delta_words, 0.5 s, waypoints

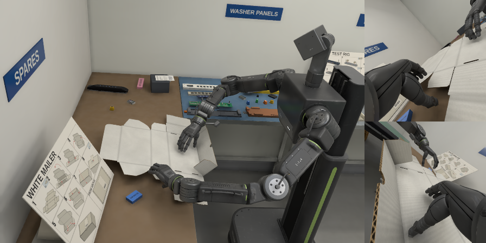R 106 892 1268, -16 96 -23, -55 -27 -79, 81, tips 13 -11 103, 18 89 104, 3 90 105, -11 90 102, -24 88 86. L -16 867 1014, -38 80 47, 50 60 -62, 58, tips 12 -4 105, 18 -74 106, 3 -75 105, -11 -75 102, -23 -77 91. Base. Camera 1709, 4 51 86, 100 -8 0

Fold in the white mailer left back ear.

R down 1 tipaway 0t500503501i500500500m500500500r500500500 L left 14 down 7 away 33t500500500i500500500m500500500r500500500l500500500 B500500500
